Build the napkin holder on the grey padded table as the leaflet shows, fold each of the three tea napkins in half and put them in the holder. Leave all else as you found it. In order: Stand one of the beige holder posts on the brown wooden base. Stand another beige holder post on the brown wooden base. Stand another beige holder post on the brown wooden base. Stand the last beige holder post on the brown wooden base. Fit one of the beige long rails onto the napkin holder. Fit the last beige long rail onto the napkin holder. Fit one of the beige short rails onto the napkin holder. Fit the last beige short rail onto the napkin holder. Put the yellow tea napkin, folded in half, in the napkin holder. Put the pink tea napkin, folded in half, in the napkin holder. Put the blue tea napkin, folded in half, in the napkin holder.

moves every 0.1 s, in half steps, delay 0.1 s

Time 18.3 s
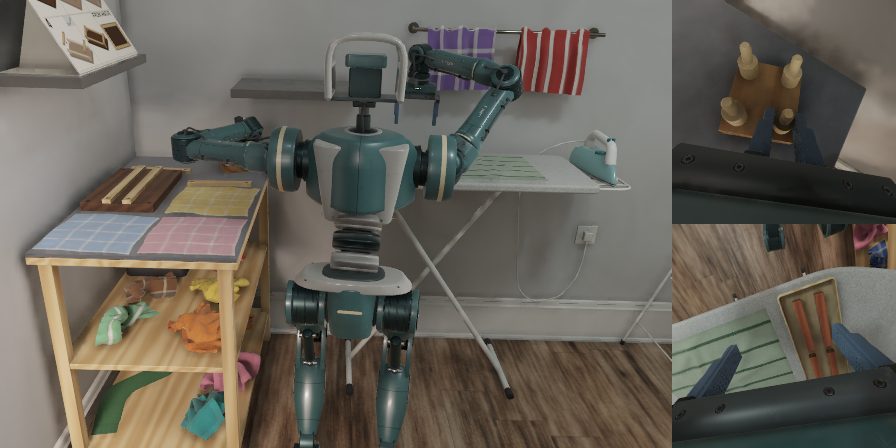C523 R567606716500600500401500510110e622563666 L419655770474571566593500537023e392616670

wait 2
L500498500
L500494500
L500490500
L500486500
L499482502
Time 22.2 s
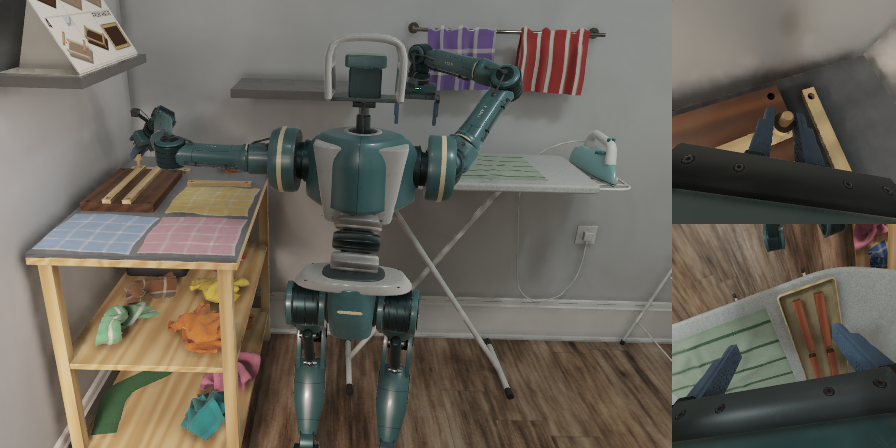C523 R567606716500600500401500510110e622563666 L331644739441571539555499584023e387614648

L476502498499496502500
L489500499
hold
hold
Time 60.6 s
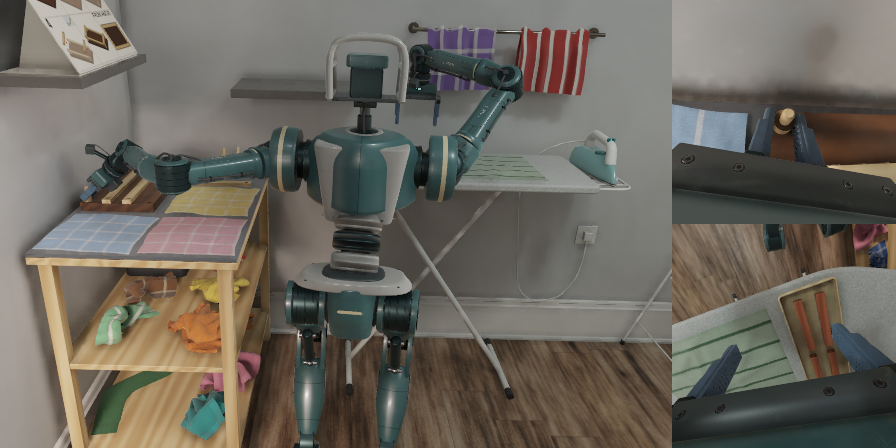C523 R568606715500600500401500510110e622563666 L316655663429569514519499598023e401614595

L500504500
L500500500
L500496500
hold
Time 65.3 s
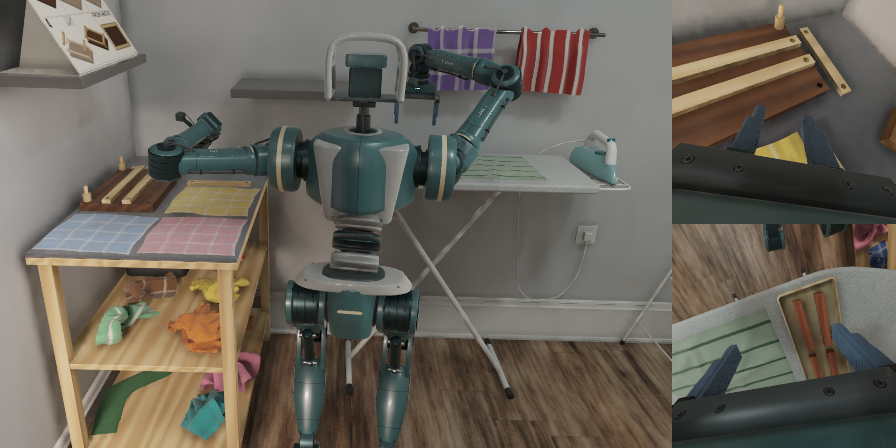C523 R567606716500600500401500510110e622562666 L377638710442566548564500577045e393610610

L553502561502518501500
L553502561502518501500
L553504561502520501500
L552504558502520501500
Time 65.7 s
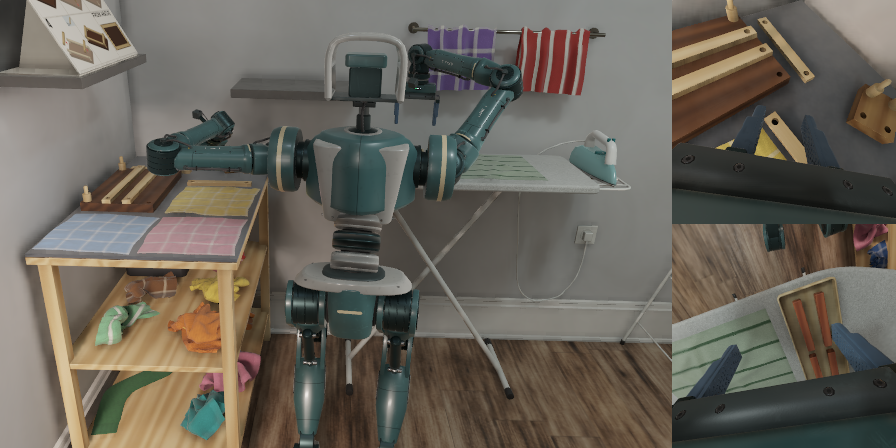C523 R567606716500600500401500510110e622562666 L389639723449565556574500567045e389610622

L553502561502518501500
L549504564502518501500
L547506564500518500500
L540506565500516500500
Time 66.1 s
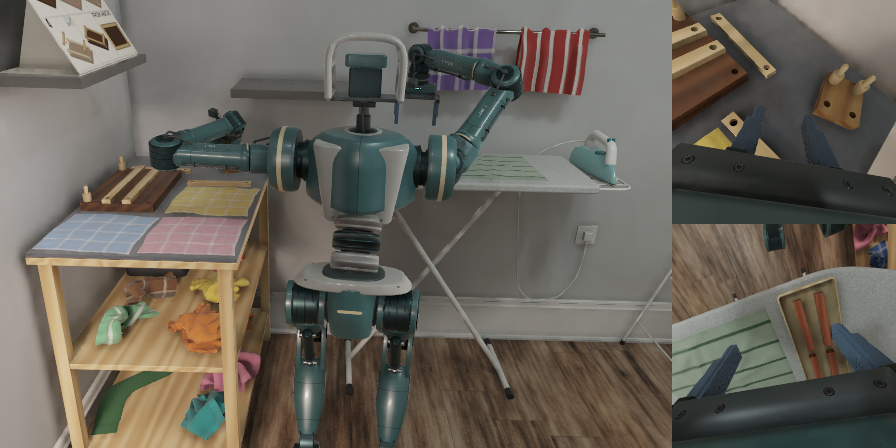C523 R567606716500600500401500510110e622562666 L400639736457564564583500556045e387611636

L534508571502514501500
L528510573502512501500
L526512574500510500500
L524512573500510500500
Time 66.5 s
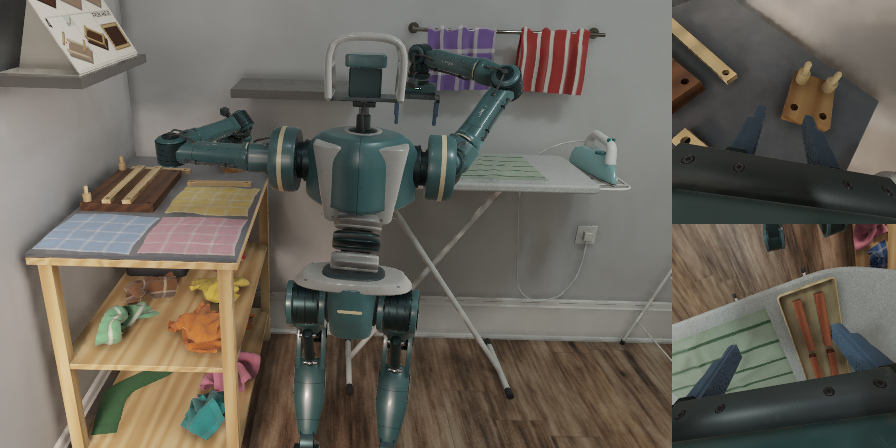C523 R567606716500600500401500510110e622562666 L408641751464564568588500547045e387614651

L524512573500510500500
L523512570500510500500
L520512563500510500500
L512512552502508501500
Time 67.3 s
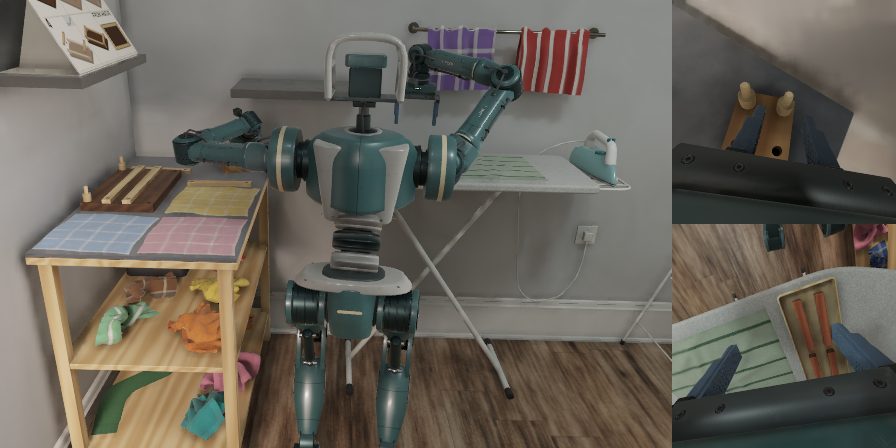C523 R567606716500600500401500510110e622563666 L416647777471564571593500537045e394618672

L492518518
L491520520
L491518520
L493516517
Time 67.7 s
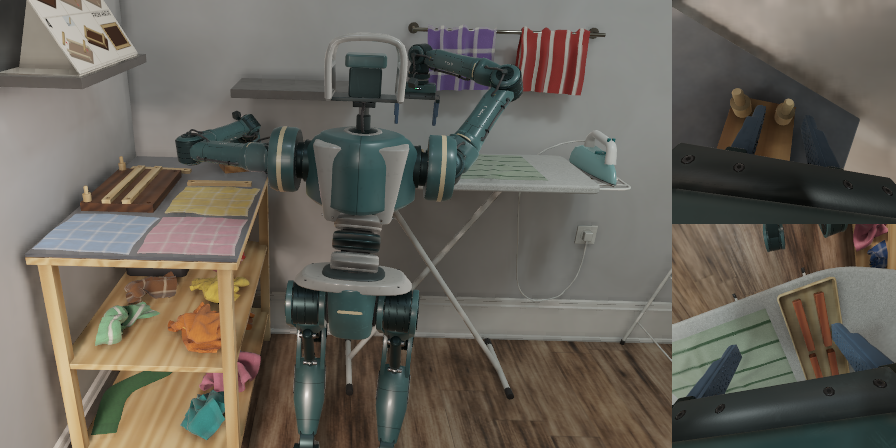C523 R567606716500600500401500510110e622563666 L414651781472564571593500537045e395619675

L494514515
L496510511
L499506506
L499502502
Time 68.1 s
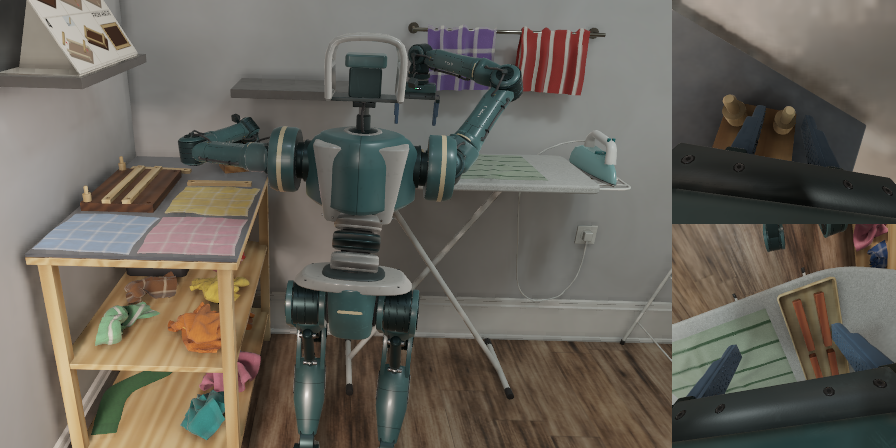C523 R567606716500600500401500510110e622563666 L413654785472564571593500537045e396620677

hold
hold
L500500500500500500467
hold
hold
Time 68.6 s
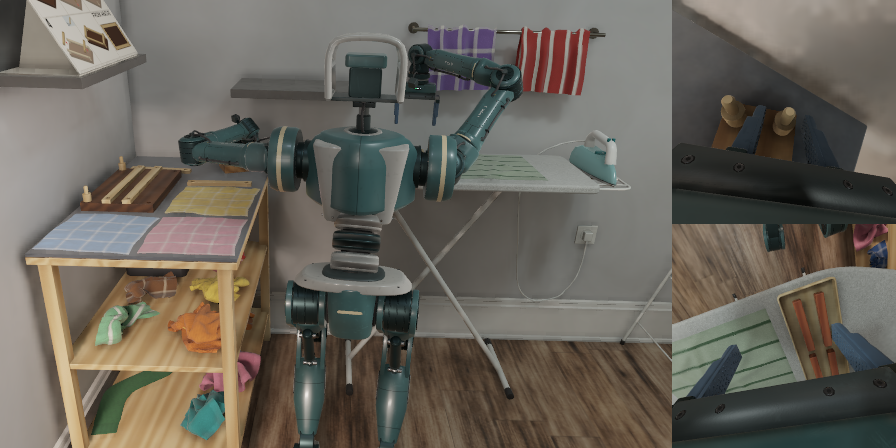C523 R567606716500600500401500510110e622563666 L413654785472564571593500537039e396621677

hold
hold
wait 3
L500498500
L500496500
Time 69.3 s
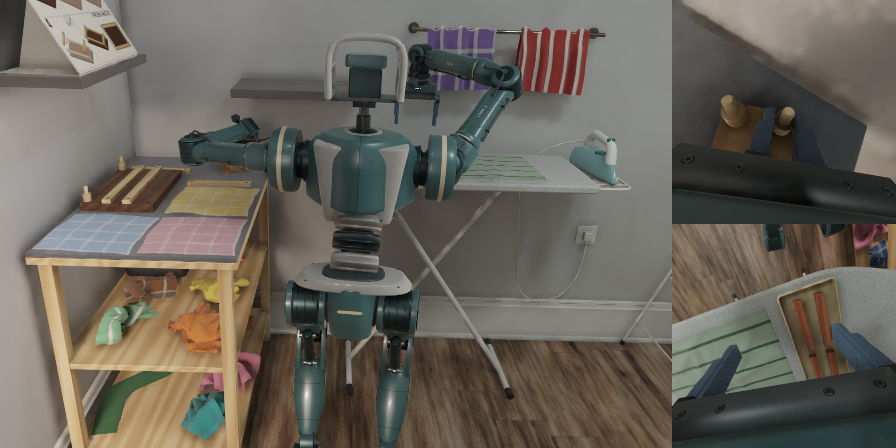C523 R567606716500600500401500510110e622563666 L413654785472564571593500537023e396621677

L500492500
L500488500
L500484500
L498482499
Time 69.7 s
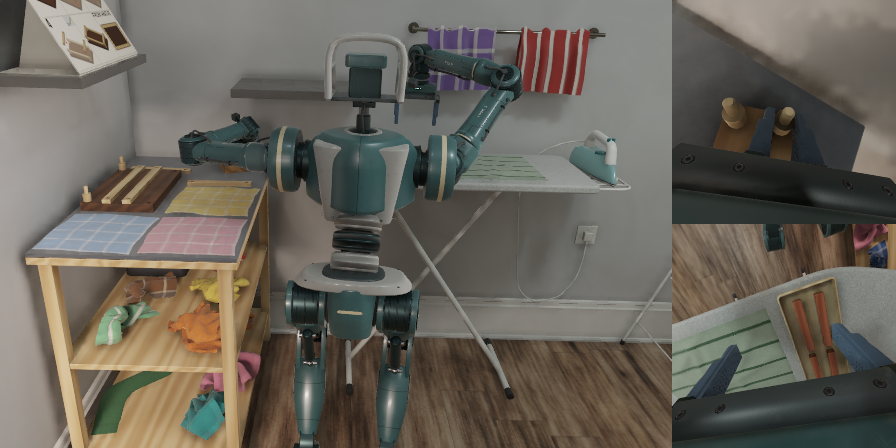C523 R567606716500600500401500510110e622563666 L413653785472564572593500537023e396620677

L500482500
L500482500
L502484492
L506488481
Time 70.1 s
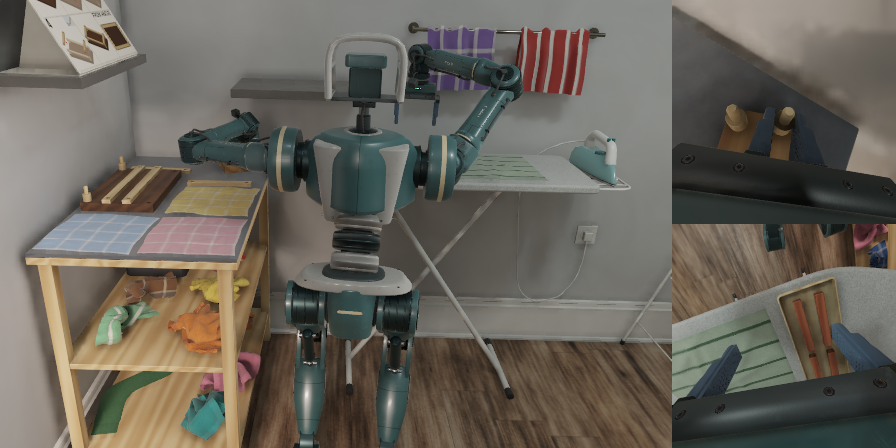C523 R567606716500600500401500510110e622563666 L413649785472564572593500537023e396619677

L511492467
L517494457
L516494450
L517494448
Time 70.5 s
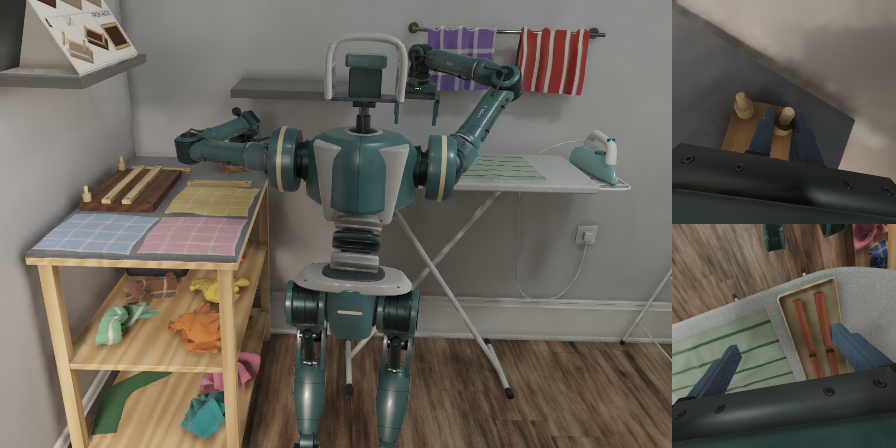C523 R567606716500600500401500510110e622563666 L415647778471564572593500537023e394618673

L517496448
L516496450
L503496449500496500500
L486496451500492500500
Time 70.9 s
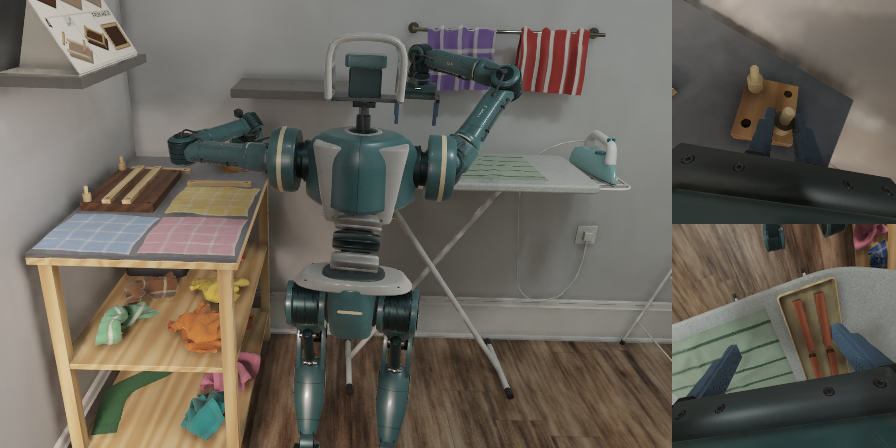C523 R567606716500600500401500510110e622563666 L418646768471564572593500537023e391617665

L463496450500486500500
L446496450500480500500
L436496451500476500500
L433496452500476500500
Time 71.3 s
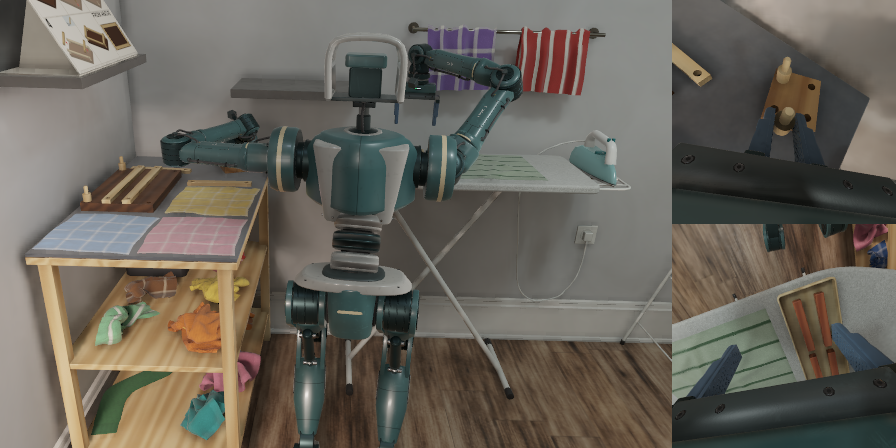C523 R567606716500600500401500510110e622563666 L413645757466563569590500544023e388615656

L436496451500476500500
L436496451500476500500
L433498456498476499500
L428500460498476499500
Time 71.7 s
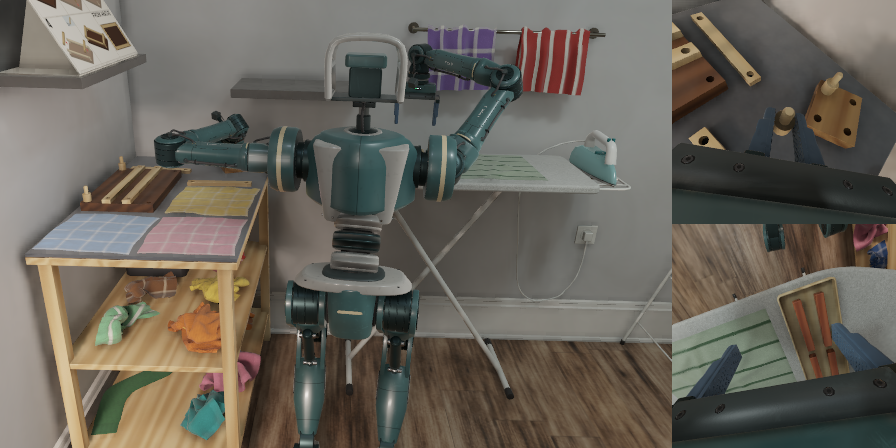C523 R567606716500600500401500510110e622563666 L397644746453563561579500561023e387613645

L426502468500476500500e499498472
L427502476499476502500e499502481
L431502480499478502500e500500491
L440502485500482500500e499502493
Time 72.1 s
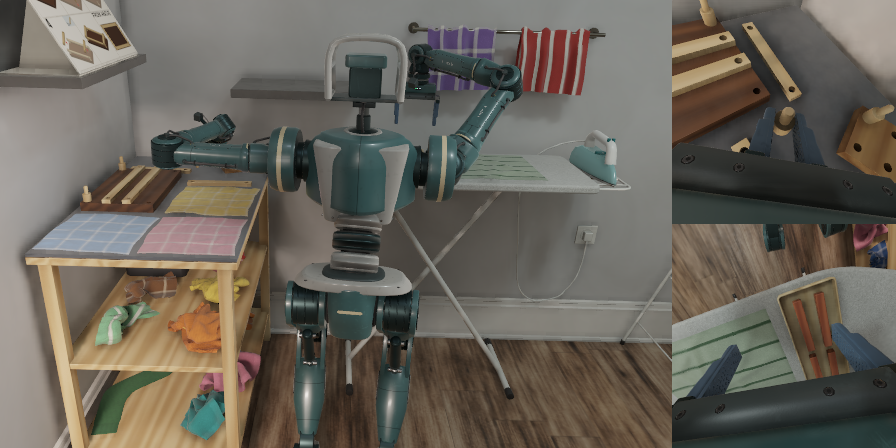C523 R567606716500600500401500510110e622563666 L381644739443564551567500574023e387612639

L456502489500486500500
L474500493500492500500
L490500497500496500500
hold
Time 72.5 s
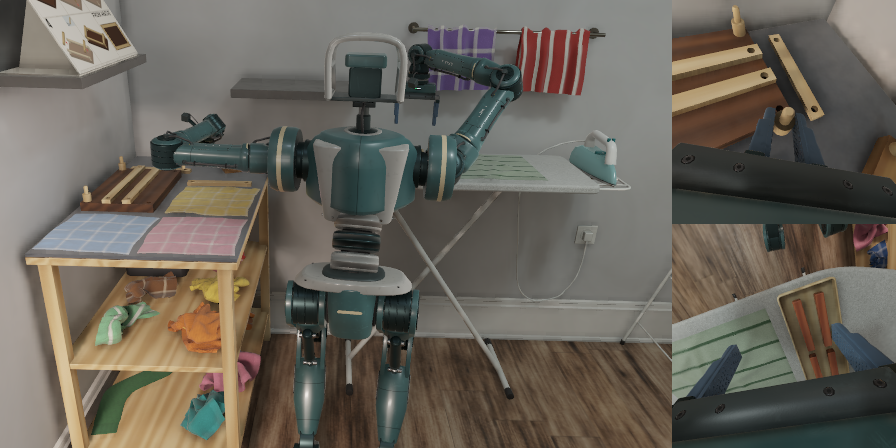C523 R567606716500600500401500510110e622563666 L371645736438564545559500581023e387612638

L500500500
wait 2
L499500502
L495502504
L493502505
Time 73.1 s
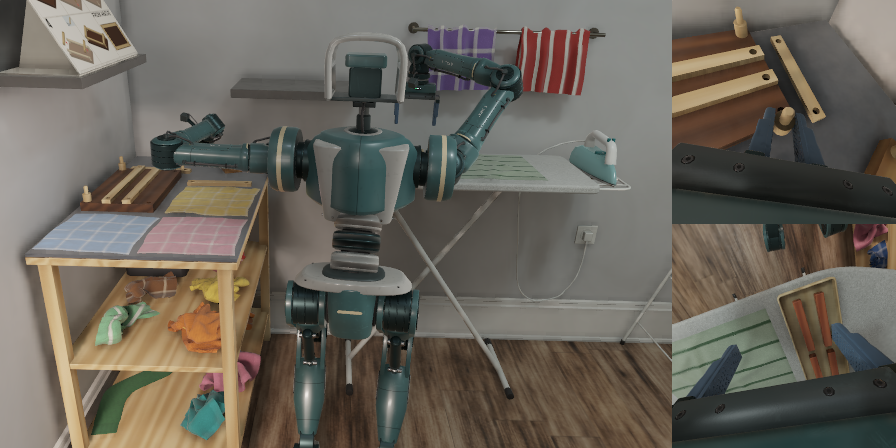C523 R567606716500600500401500510110e622563666 L370645736438564545558500581023e387612638

L490502506
L490502506
L492502507
L492502507
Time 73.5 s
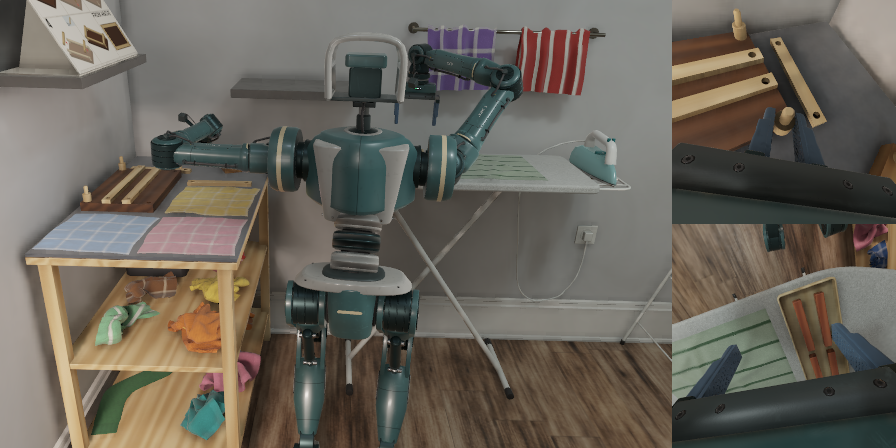C523 R567606716500600500401500510110e622563666 L368645738438564545558500581023e387612639

L492502507
L490502506
L491502504
L491502504
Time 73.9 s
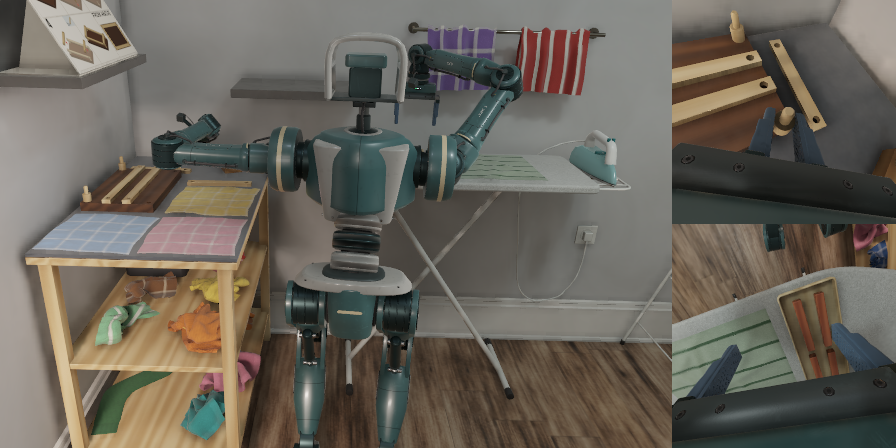C523 R567606716500600500401500510110e622563666 L366646739438564545558500581023e387612640

L490502506
L492502507
L492502507
L490502506
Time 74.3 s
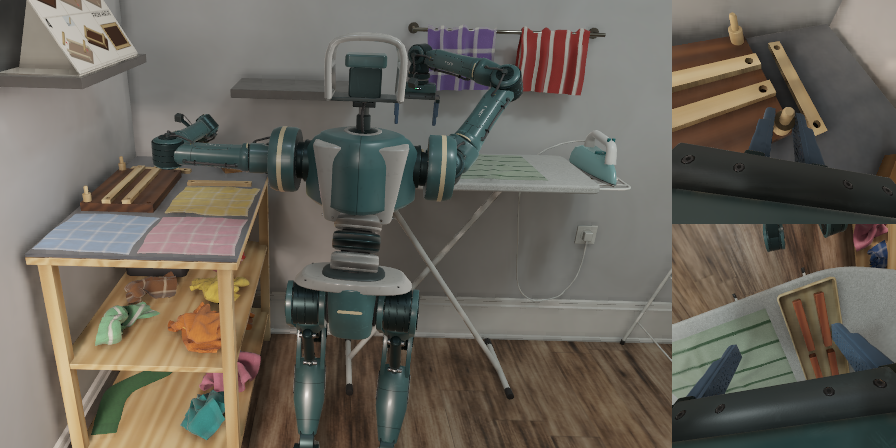C523 R567606716500600500401500510110e622563666 L364646741438564545558500581023e387612641

L492504507
L493506505
L494506503
L496508503
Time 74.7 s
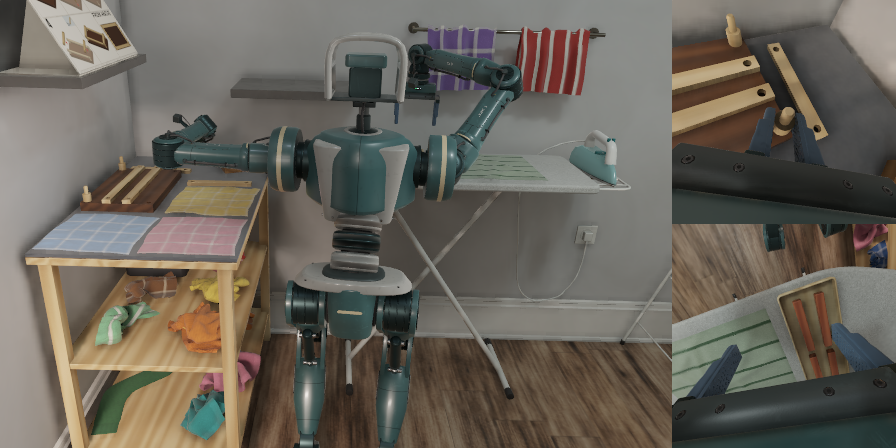C523 R567606716500600500401500510110e622563666 L362647742438564545558500581023e387613642

L499510502
L500508500
L501508498
L501508498
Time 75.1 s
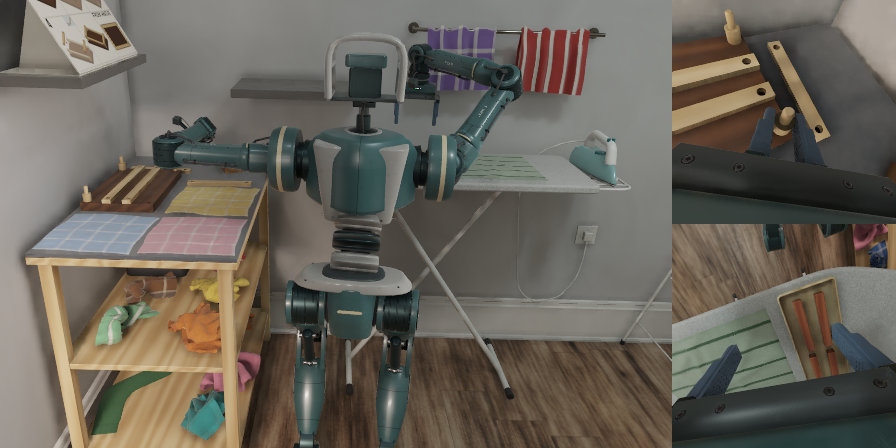C523 R567606716500600500401500510110e622563666 L362649742438564545558500581023e387613643

L500506500
L500508500
L500510500500500500500
L500512500
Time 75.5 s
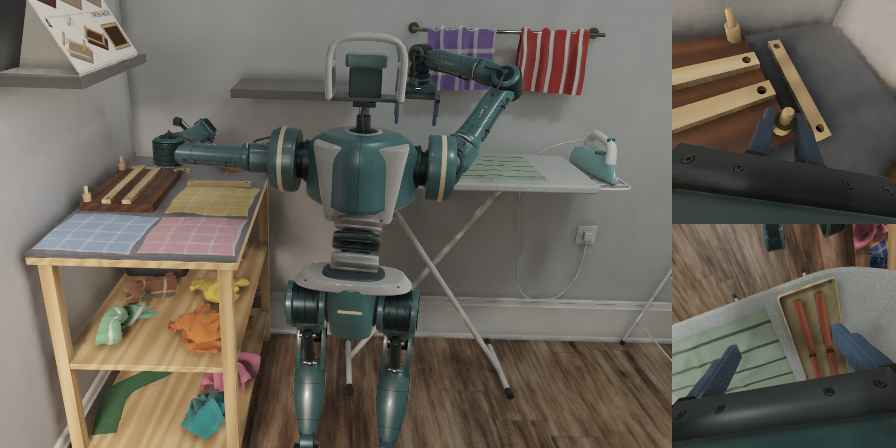C523 R567606715500600500401500510110e622563666 L362650742437564545558500581023e387612642

L500514500
L500518500
L500518500
L500520500
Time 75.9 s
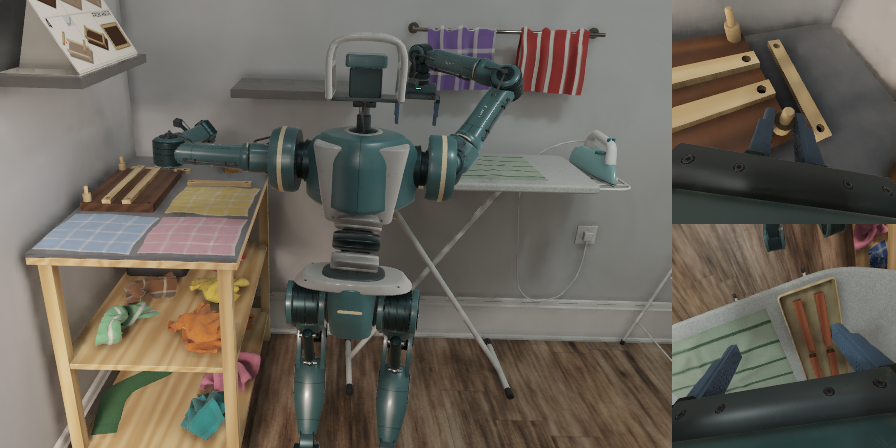C523 R567606715500600500401500510110e622563666 L362650742437563546558499581023e387612642

L500522500
L500524500
L500526500
L500526500
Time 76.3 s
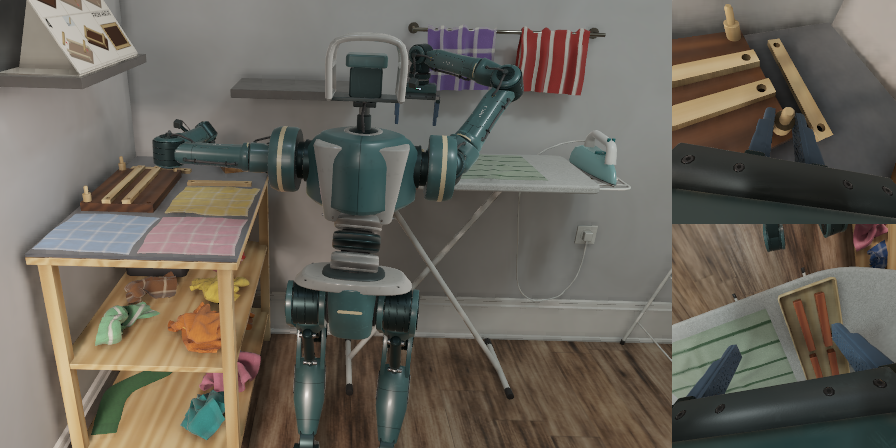C523 R567606715500600500401500510110e622563666 L362651742437562546558499581023e387612642

L500526500
L500524500
L500524500
L500526500
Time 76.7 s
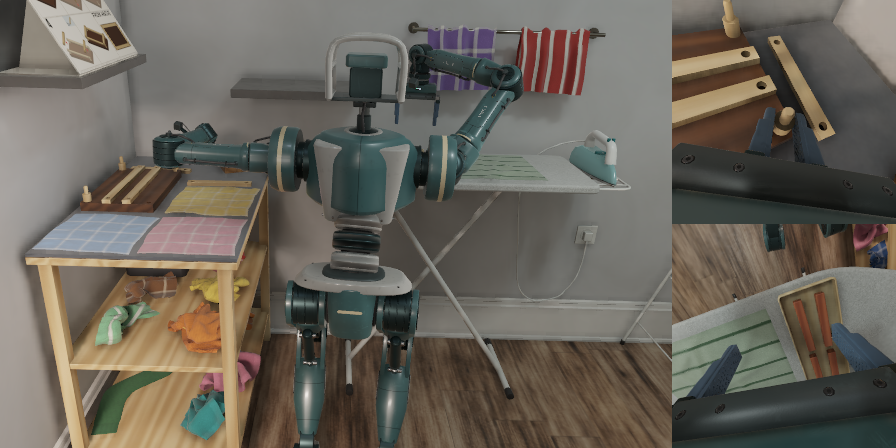C523 R567606715500600500401500510110e622563666 L362653742437562546558499581023e387612642

L500526500
L500526500
L500526500
L500526500
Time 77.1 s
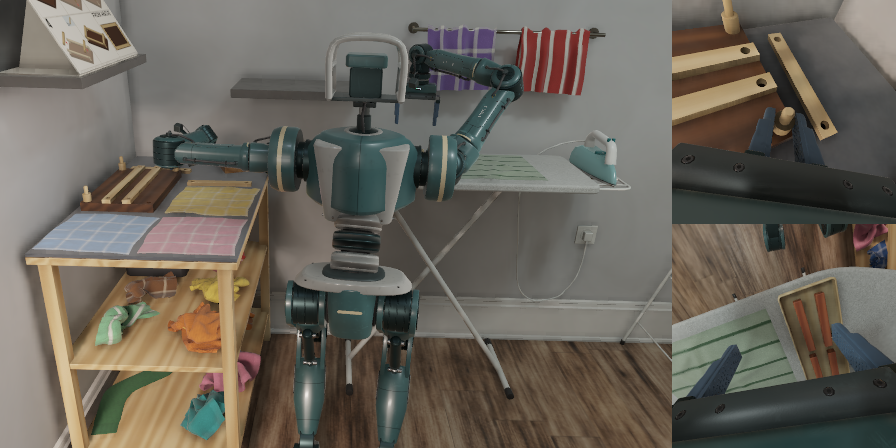C523 R567606715500600500401500510110e622563666 L362654742437562546558499581023e387612643

L500524500
L500528500
hold
L500530500
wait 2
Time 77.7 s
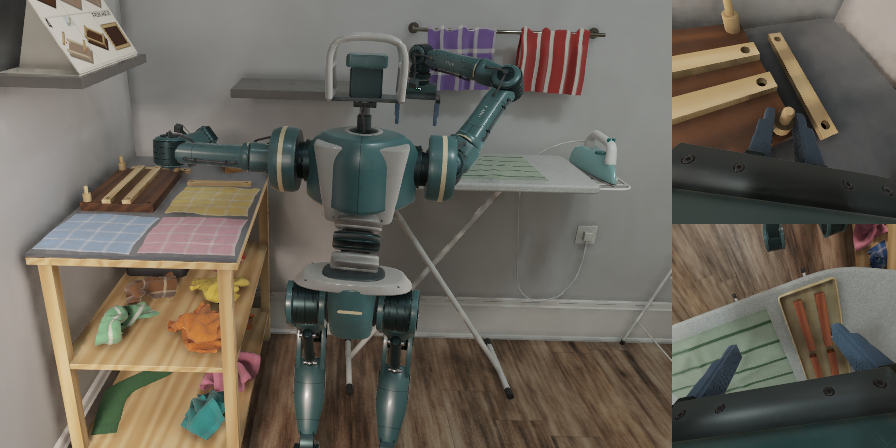C523 R568606715500600500401500510110e622563666 L362655742436562546558499582023e387612643

L500532500
hold
L500534500
L500532500
L500526500
L500518500
L500510500
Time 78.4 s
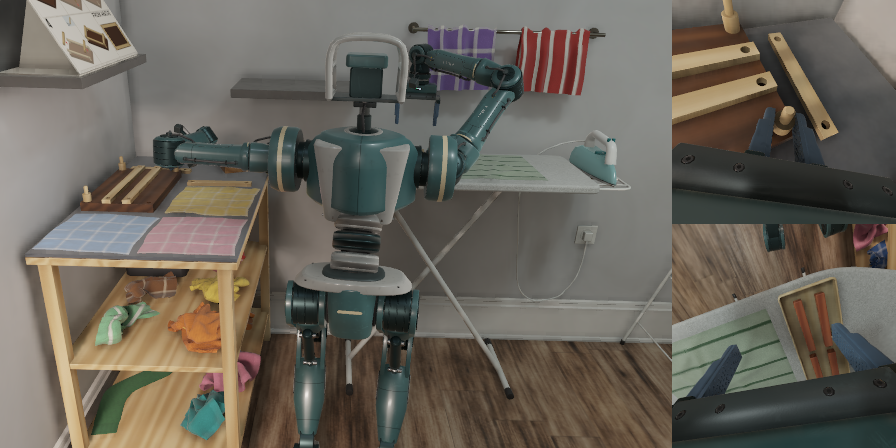C523 R567606715500600500401500510110e622563666 L362655742436562546558499581023e387612643

L500504500
L500500500
L500498500
L500496500
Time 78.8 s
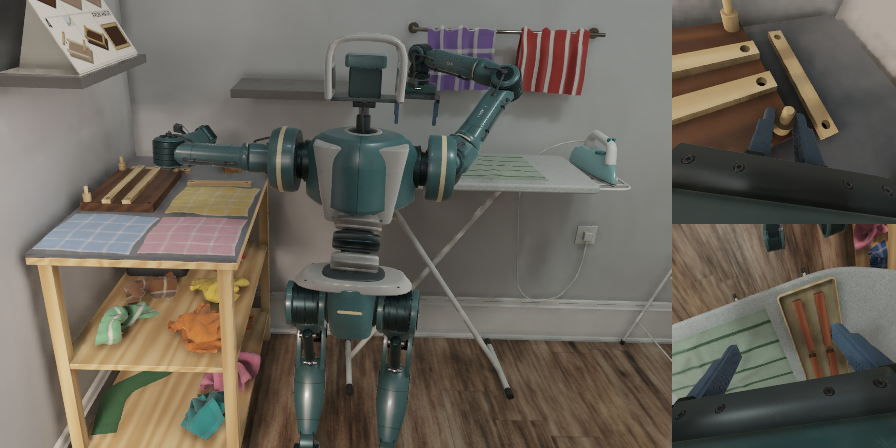C523 R567606716500600500401500510110e622563666 L362655742437563545558500581023e387613643

hold
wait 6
L503498499
L504498500500502500500
L507498499
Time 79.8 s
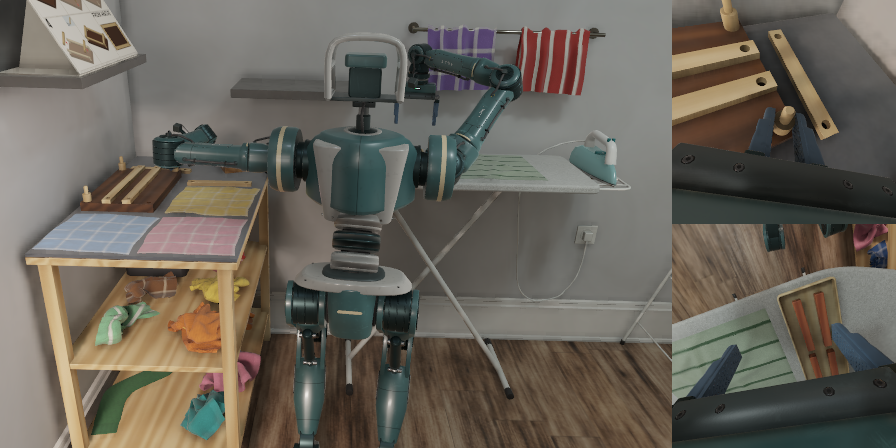C523 R567606716500600500401500510110e622563666 L362655742438564545558500581023e387612643

L512498500500504500500
L514498499500504500500
L516498500500504500500
L517498502500504500500
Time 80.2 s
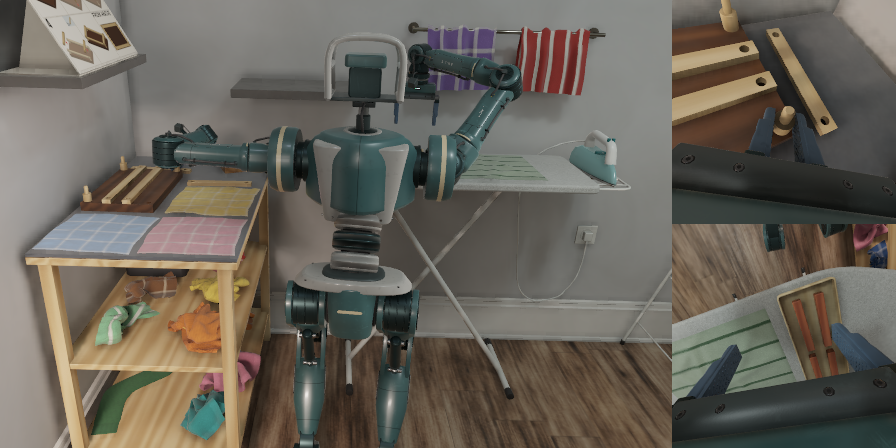C523 R567606716500600500401500510110e622563666 L364655742438564546560500580023e387612642

L517498502501504498500
L516498504501504498500
L516498504501506498500
L519498503
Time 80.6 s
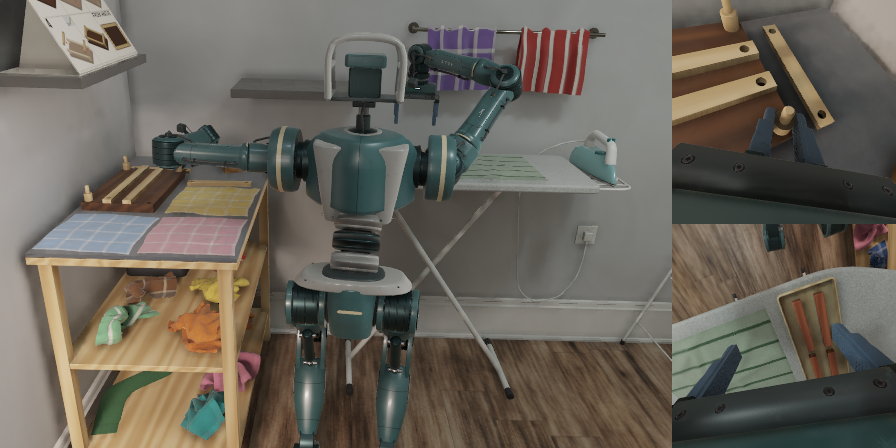C523 R567606716500600500401500510110e622563666 L366655742439564547561501579023e387612642

L519498503503504499500
L517498502503504499500
L514498503500504500500
L512498502500504500500
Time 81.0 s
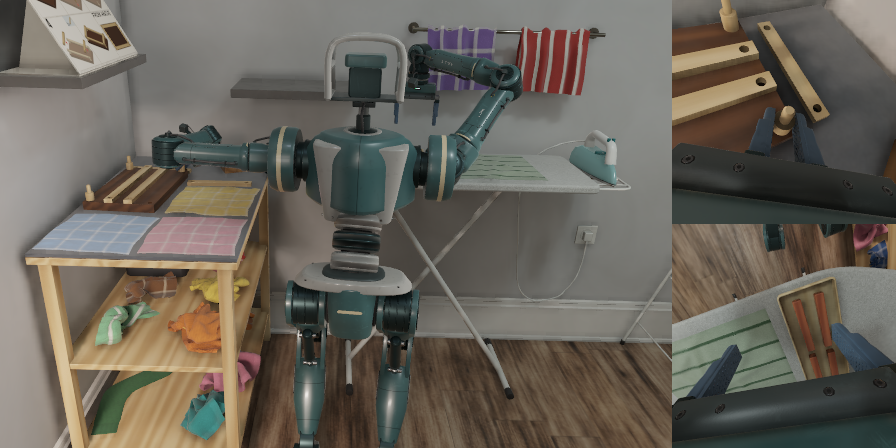C523 R567606716500600500401500510110e622563666 L368655742440564549563500577023e387612641

L511498504501504498500
L510498503
hold
hold
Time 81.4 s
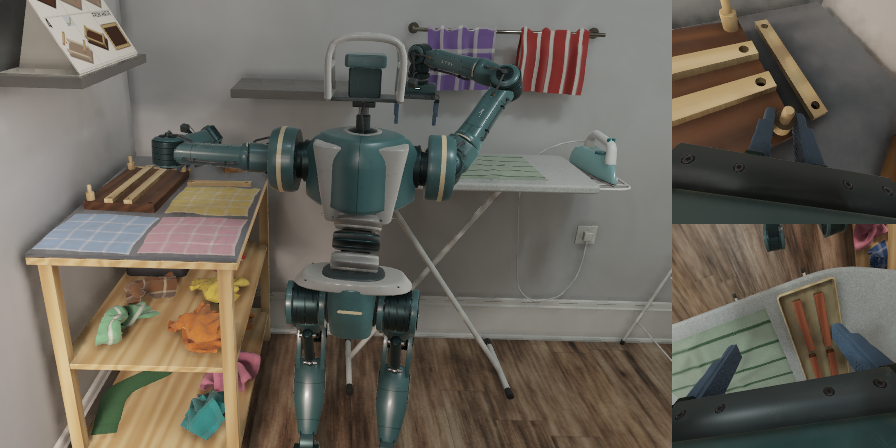C523 R567606716500600500401500510110e622563666 L369655742441564549564501577023e387612641

hold
L507500504503502499522
L507502504
hold
L501502498
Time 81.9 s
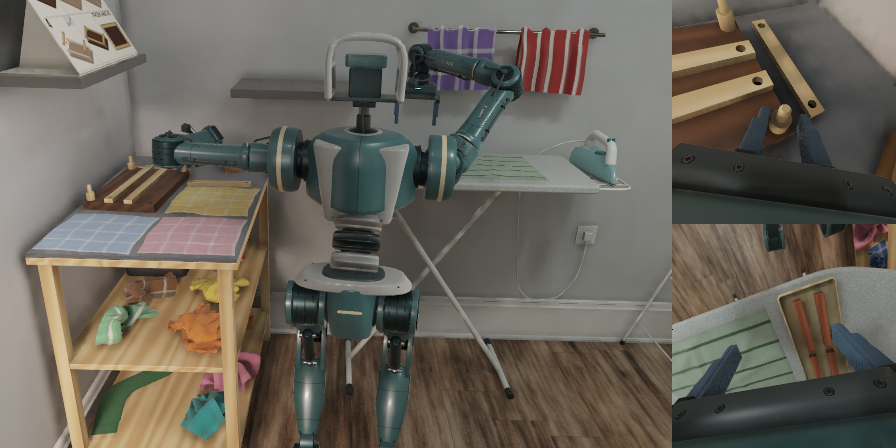C523 R567606716500600500401500510110e622563666 L370655742441564550565500576039e387612641

L502498496
L505492496
L508484493
L513480489
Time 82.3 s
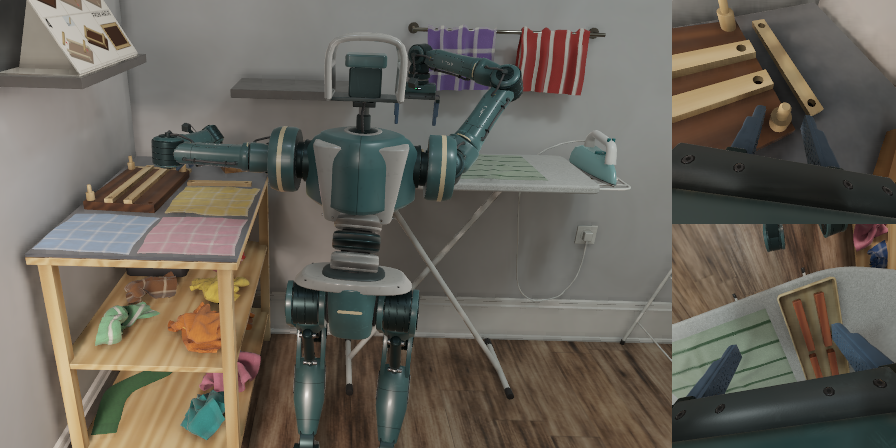C523 R567606716500600500401500510110e622563666 L371654742442564550565500576045e387612641

L518476485
L520472484
L522470485
L520472484
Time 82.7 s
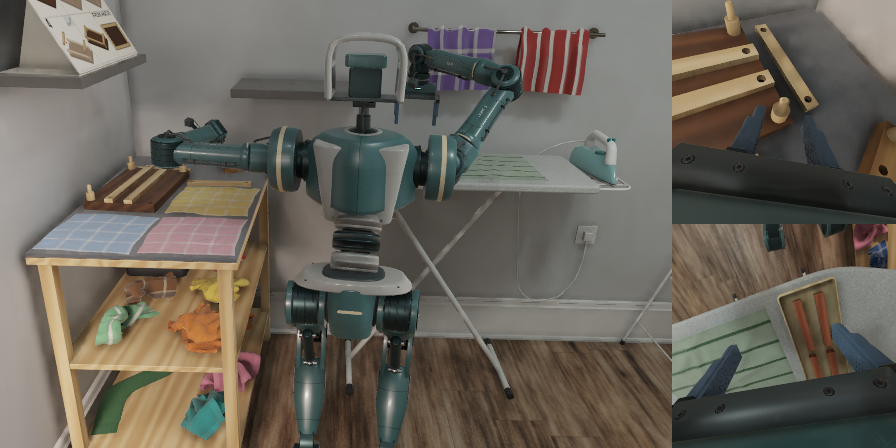C523 R567606716500600500401500510110e622563666 L375648738442564550565500576045e387611638

L512482491
hold
hold
L500502500
hold
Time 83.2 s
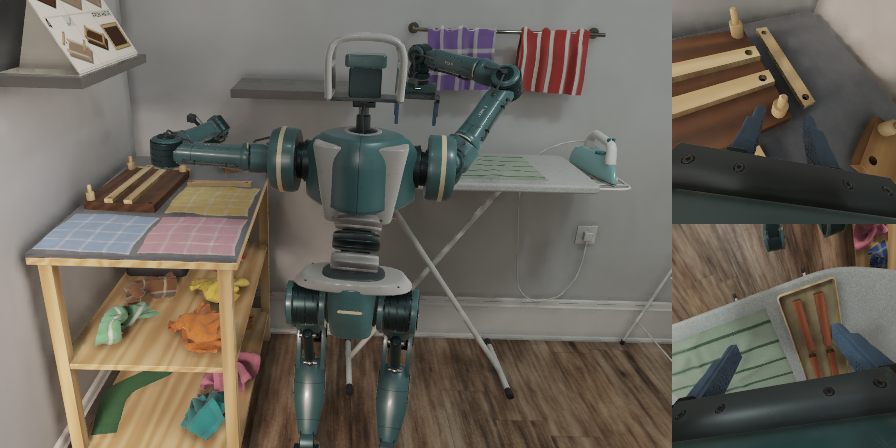C523 R567606716500600500401500510110e622563666 L377645736442564550565500576045e387611637

L502498501498504499500
L504496505498508499500
L508494511496514498500
L512490516496518498500
L514488519495524497500
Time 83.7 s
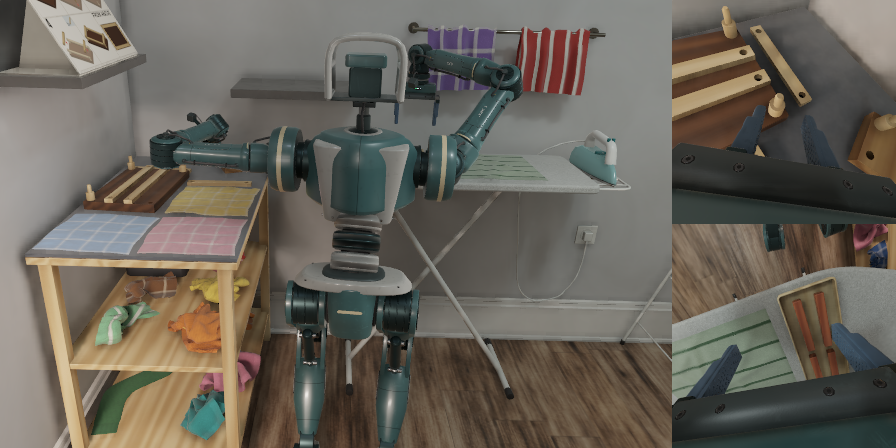C523 R567606716500600500401500510110e622563666 L378644737444565552568500573045e387611636

L516486520493528496500e499506497
L516486520494530494500e500508500
L518486521494530494500
L517486523493530496500
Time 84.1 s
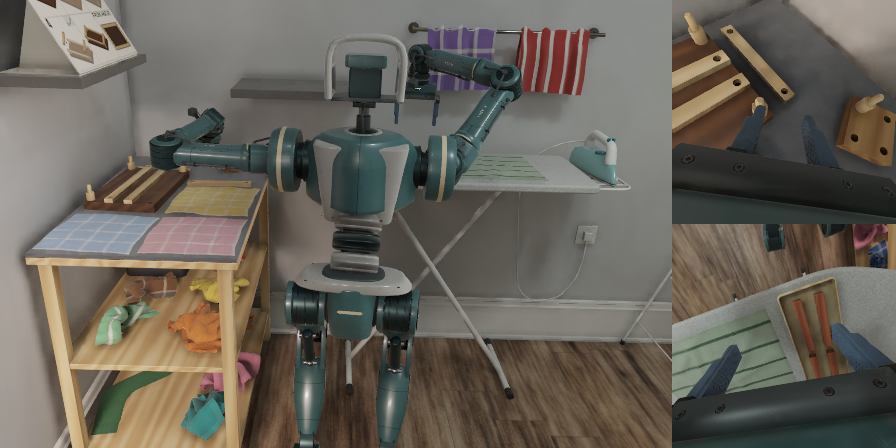C523 R567606716500600500401500510110e622563666 L381641742458569559582501557045e387611636

L519488524493530496500
L520492527495530497500
L522496530495530497500
L524502536493530496500
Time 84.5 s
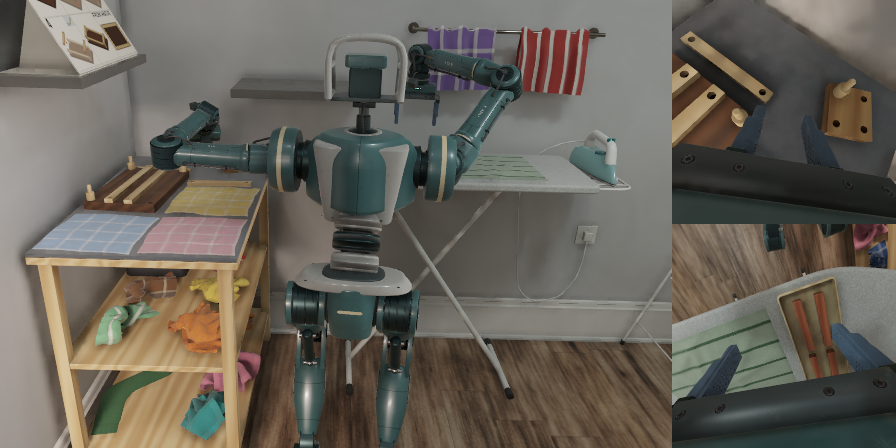C523 R567606716500600500401500510110e622563666 L385639747474573564593501537045e387612639

L524506543492530498500
L525508546494530499500
L527510547494530499500
L525510546493530501500
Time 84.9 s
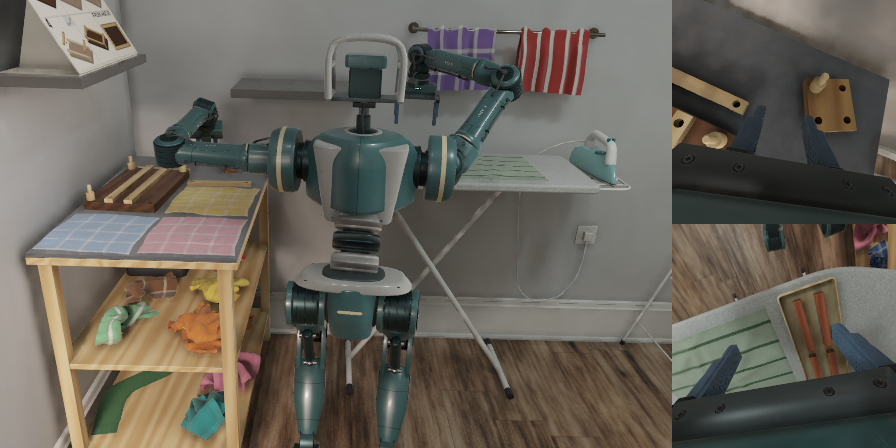C523 R567606716500600500401500510110e622563666 L391640756490576564599501515045e387613647

L525512546493530501500
L524512543494528499500
L521512541494524499500
L516514534496518500500
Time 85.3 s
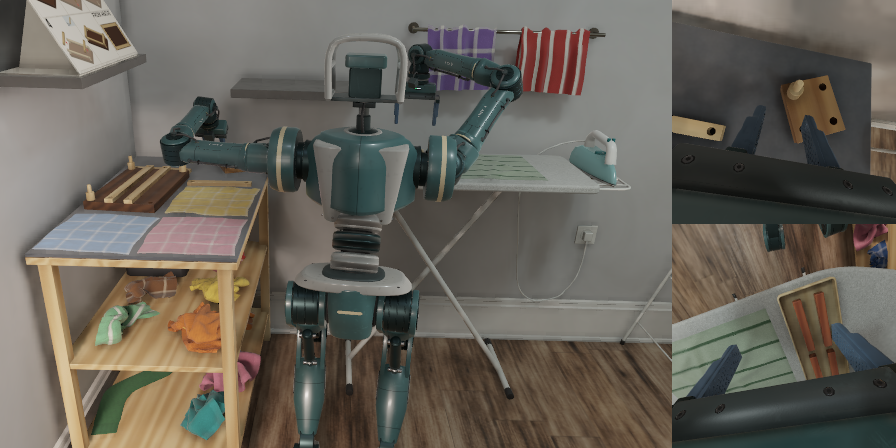C523 R567606716500600500401500510110e622563666 L397642766504579561600501492045e389615659

L513518530498514499500
L507520524
L506522519500502500500
L503524515
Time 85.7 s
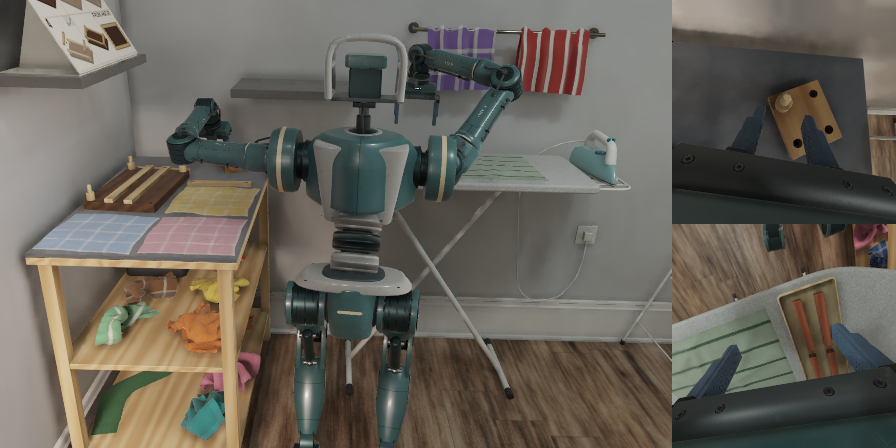C523 R567606716500600500401500510110e622563666 L400646772511581558598500482045e391617666

L502524517
L502524517
L503522515
L503520515e504498514
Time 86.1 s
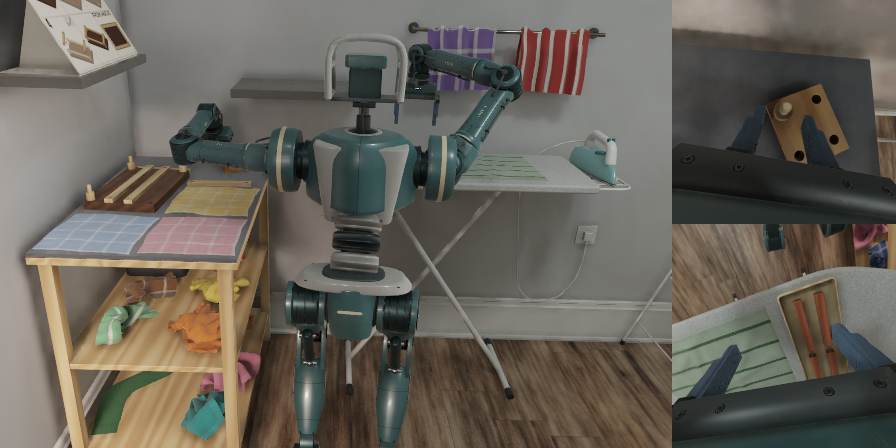C523 R567606716500600500401500510110e622563666 L400651776510581558598500482045e392618669

L502518513
L501512510500500500500
L500510504
hold
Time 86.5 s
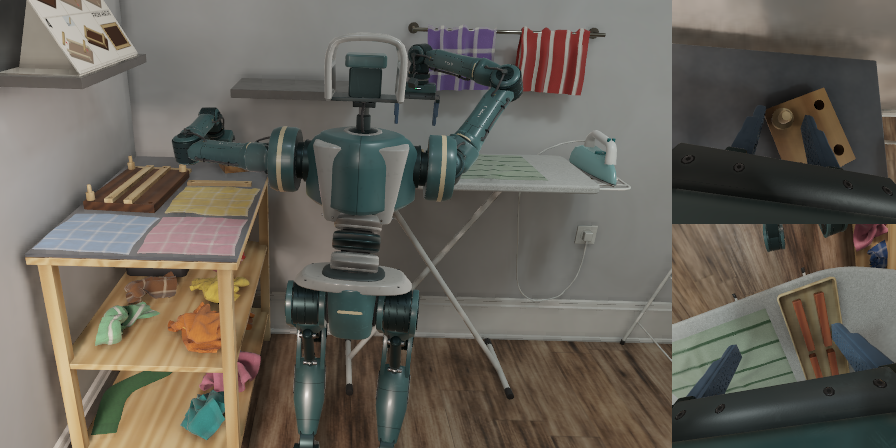C523 R567606716500600500401500510110e622563666 L401654779510581558598500482045e393618672

L500500500
hold
hold
L500500500500500500467
hold
